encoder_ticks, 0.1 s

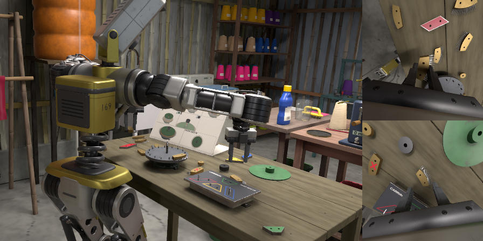R joints 48 85 -59 115 -97 82 -6, 346 -394 92, 0 0 -100, 58 -82 0, 49. L joints 97 40 -103 125 -91 80 -49, 339 120 132, 0 0 -100, 73 -68 0, 25. Torso joints 412. Base. Camera -916 -806 534, 86 46 -22, 48 -88 6
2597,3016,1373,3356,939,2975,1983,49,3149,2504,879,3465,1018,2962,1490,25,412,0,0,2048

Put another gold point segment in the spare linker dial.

2580,3008,1362,3347,922,2952,1859,49,3150,2505,880,3465,1018,2962,1490,0,412,0,0,2048
